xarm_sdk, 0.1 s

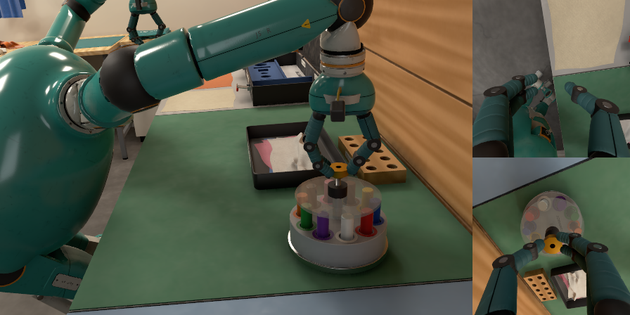R 295 -706 146, 5 4 -100, -66 75 0, 20, tips 0 -18 145, 12 16 146, -12 21 146. L 426 245 232, 1 0 -100, 71 -71 0, 42, tips 0 30 146, 12 -29 147, -12 -29 146. Base. Camera -164 -1115 433, 51 76 -40, 81 -58 -7
right.set_servo_cartesian([294.7, -706.5, 146.3, -179.8, 3.6, -138.8])
right.set_gripper_position(133)
right.move_thumb(0.0, -18.4, 145.4)
right.move_index(11.5, 15.6, 146.1)
right.move_middle(-11.5, 21.2, 146.1)
left.set_servo_cartesian([426.1, 244.8, 232.4, 179.8, -0.5, 45.1])
left.set_gripper_position(282)
left.move_thumb(0.0, 30.0, 145.5)
left.move_index(11.5, -29.0, 146.7)
left.move_middle(-11.5, -29.0, 146.5)
base.move(0.0, 0.0, 0.0)

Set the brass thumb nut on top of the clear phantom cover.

right.set_servo_cartesian([294.0, -706.8, 145.6, -179.9, 4.2, -138.9])
right.set_gripper_position(34)
right.move_thumb(0.0, 2.1, 137.0)
right.move_index(11.5, -0.4, 139.7)
right.move_middle(-11.5, 2.7, 139.4)
left.set_servo_cartesian([426.1, 244.6, 232.4, 179.8, -0.5, 45.1])
left.set_gripper_position(283)
left.move_thumb(0.0, 30.2, 145.5)
left.move_index(11.5, -29.3, 146.7)
base.move(0.0, 0.1, 0.0)
